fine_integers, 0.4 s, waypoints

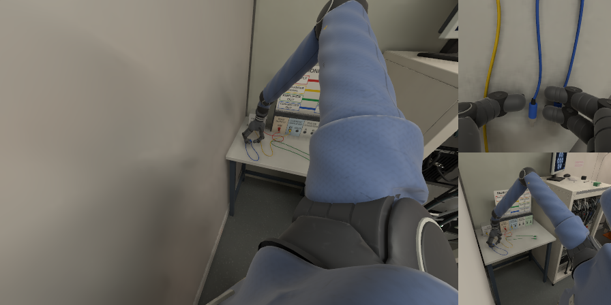R 710 -731 8, 9 17 -98, 46 87 19, 23, tips 0 -23 158, 15 22 160, -15 22 160. Base. Head -39 40. Camera 123 -62 662, 60 -47 -65, -62 -78 0
70966,-73119,818,7415,29939,2941,2290,0,-2321,15833,1517,2218,16002,-1517,2219,16001,0,0,0,-6723,6999

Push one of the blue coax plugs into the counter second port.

70863,-73322,697,7414,29920,2938,1022,0,-1778,15834,1517,1404,16001,-1517,1405,15999,3,0,6,-6716,6999
